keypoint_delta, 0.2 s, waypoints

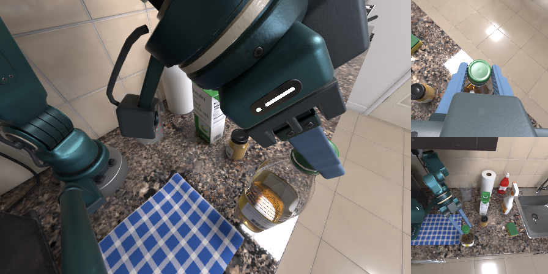R 115 124 88, 71 71 1, 1 0 -100, 35. Camera 1311, 0 77 64, 100 0 0

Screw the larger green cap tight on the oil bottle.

R502504518506499454487499475
